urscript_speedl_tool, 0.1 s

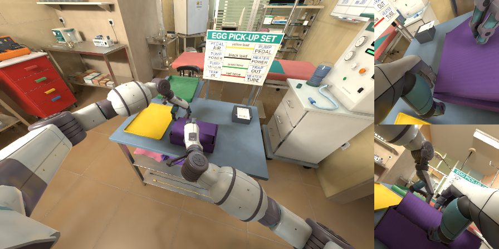R 18 514 471, 4 71 70, 4 -70 71, 50, tips 21 23 153, 30 93 154, 6 94 154. L -44 563 642, -9 100 -3, -95 -9 -29, 50, tips 21 -23 153, 30 -93 155, 6 -93 155. Base. Head 16 44. Camera 636, 0 69 72, 100 0 0

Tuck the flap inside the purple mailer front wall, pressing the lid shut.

speedl(in_tool([0.006, -0.054, -0.004, 0.00, 0.00, 0.00]), a=5) # right
rq_move(147) # right
set_thumb([0.004, 0.002, 0.010]) # right
set_index([0.000, 0.000, 0.000]) # right
set_middle([0.000, 0.000, 0.000]) # right
speedl(in_tool([0.000, 0.000, 0.000, 0.00, 0.00, 0.00]), a=5) # left
rq_move(148) # left
set_thumb([0.000, 0.000, 0.000]) # left
set_index([0.000, 0.000, 0.000]) # left
set_middle([0.000, 0.000, 0.000]) # left
set_base([0.000, 0.000, 0.00])
set_head([0.00, 0.00])
